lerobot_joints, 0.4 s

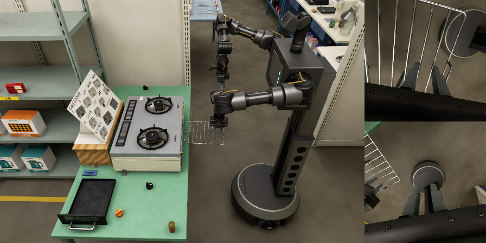R joints 107 26 -108 126 -70 11 24, 408 -162 1117, -8 4 -100, -27 -96 -1, 23. L joints 85 8 -118 99 -63 -9 87, 444 78 928, 0 0 -100, -100 6 0, 28. Torso joints 887. Base. Camera 582 1348 2120, 5 -76 -65, -100 -4 -4
{"right_j1.pos": 107.1, "right_j2.pos": 26.0, "right_j3.pos": -108.3, "right_j4.pos": 125.8, "right_j5.pos": -69.7, "right_j6.pos": 10.6, "right_j7.pos": 24.3, "right_grip.pos": 21, "left_j1.pos": 84.7, "left_j2.pos": 7.6, "left_j3.pos": -117.6, "left_j4.pos": 99.1, "left_j5.pos": -63.0, "left_j6.pos": -9.4, "left_j7.pos": 87.3, "left_grip.pos": 25, "t1.pos": 887.0, "forward.pos": 0.0, "left.pos": 0.0, "turn_left.pos": 0.0}

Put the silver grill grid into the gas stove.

{"right_j1.pos": 107.1, "right_j2.pos": 25.9, "right_j3.pos": -108.3, "right_j4.pos": 125.9, "right_j5.pos": -69.7, "right_j6.pos": 10.6, "right_j7.pos": 24.4, "right_grip.pos": 21, "left_j1.pos": 84.7, "left_j2.pos": 8.1, "left_j3.pos": -117.5, "left_j4.pos": 98.4, "left_j5.pos": -62.4, "left_j6.pos": -9.6, "left_j7.pos": 86.1, "left_grip.pos": 0, "t1.pos": 887.0, "forward.pos": 0.0, "left.pos": 0.0, "turn_left.pos": 0.0}
